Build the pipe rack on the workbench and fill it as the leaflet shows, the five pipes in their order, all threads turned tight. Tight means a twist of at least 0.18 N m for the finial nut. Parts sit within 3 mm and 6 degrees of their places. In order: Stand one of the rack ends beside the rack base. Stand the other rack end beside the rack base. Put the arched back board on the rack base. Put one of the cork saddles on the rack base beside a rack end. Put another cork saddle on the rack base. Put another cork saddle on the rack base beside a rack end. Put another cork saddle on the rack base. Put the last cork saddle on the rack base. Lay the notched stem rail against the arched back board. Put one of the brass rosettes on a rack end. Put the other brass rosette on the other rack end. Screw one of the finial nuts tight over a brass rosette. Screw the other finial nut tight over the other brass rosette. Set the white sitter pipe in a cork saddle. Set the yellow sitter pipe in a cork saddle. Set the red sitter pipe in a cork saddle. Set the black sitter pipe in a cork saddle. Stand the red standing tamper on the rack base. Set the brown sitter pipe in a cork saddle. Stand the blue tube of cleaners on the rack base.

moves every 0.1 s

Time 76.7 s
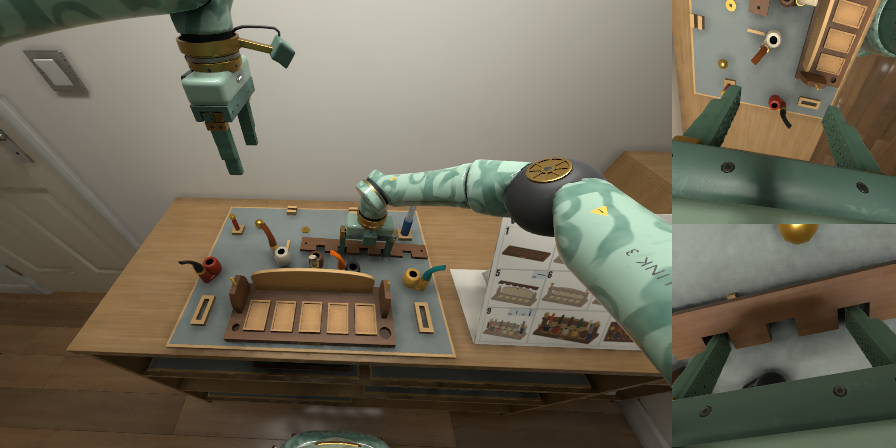C547 R516634349495600500600505494109e561544302 L460552336499600499496499400078e403505293

R500500500500499500460
R500499499500500500460
R500499499500500500490 L500499500
R500494500500500500490
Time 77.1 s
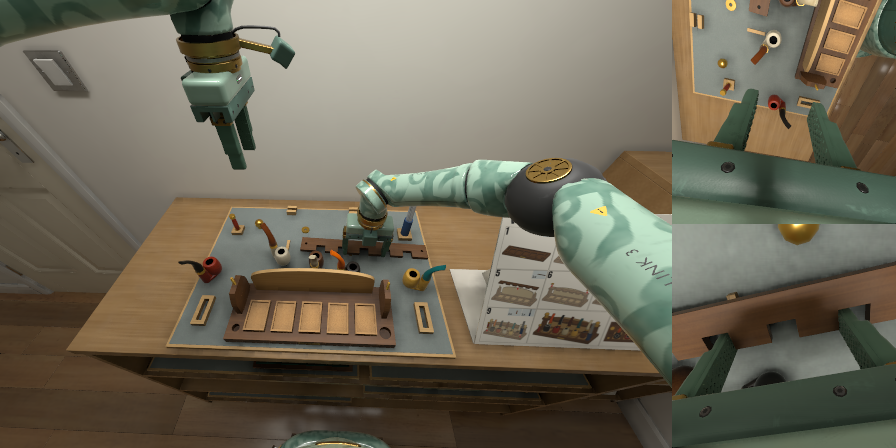C547 R516634349495600500600505495094e561544302 L460552336499600499497499400048e403505293

R500484499500500500490
R500469499
R501455500500500499500
R500447499 L501506502500499500500
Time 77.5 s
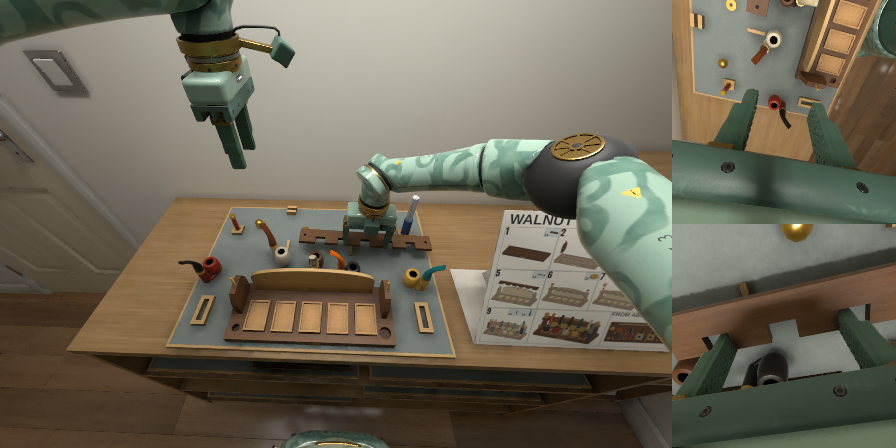C547 R516625348495600500600505495094e564535302 L460552336499600499497499400048e403505293

R498445498 L504518507500495499500
R492452490499500499500 L506531513501491498500
R481463476499499499500 L508540518501487498500
R472476465500499499500 L508543519501484497500
